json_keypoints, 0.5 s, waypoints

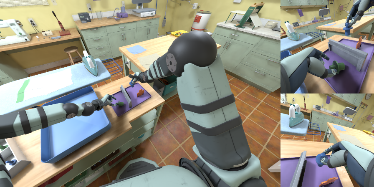R 622 -88 960, 20 48 -85, 96 -27 7, 1, tips 14 31 104, 19 53 108, 5 36 63, -8 33 56. L 538 58 880, 5 -64 -77, -100 0 -6, 23, tips 13 -15 105, 13 -64 106, 5 -37 63, -8 -34 55. Base. Head -14 49. Camera 131 -18 1406, 63 -16 -76, -24 -97 0
{"right": {"points": [597.7, -145.8, 1062.5, 611.5, -84.9, 959.5, 631.8, -90.7, 960.9], "thumb": [14.1, 30.9, 103.8], "index": [18.8, 53.0, 107.5], "middle": [4.9, 36.5, 62.5], "ring": [-8.3, 33.4, 55.5]}, "left": {"points": [532.3, 134.7, 972.5, 516.7, 58.5, 878.6, 559.1, 58.4, 881.4], "thumb": [13.1, -15.2, 104.5], "index": [13.0, -64.1, 105.6], "middle": [5.0, -36.6, 62.6], "ring": [-8.4, -34.2, 55.5]}, "base": [0.0, 0.0, 0.000], "head": [-0.244, 0.856]}

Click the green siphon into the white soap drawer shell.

{"right": {"points": [597.6, -145.7, 1062.5, 612.0, -85.0, 959.6, 631.2, -90.5, 961.0], "thumb": [17.2, 45.3, 98.4], "index": [17.5, 39.3, 103.0], "middle": [4.9, 36.5, 62.2], "ring": [-8.3, 33.3, 55.5]}, "left": {"points": [538.9, 134.3, 946.1, 520.2, 57.8, 853.0, 562.9, 56.2, 855.7], "thumb": [13.0, -15.4, 104.5], "index": [13.7, -64.5, 105.2], "middle": [4.9, -36.6, 62.2], "ring": [-8.4, -34.0, 55.3]}, "base": [0.0, 0.1, 0.000], "head": [-0.242, 0.855]}
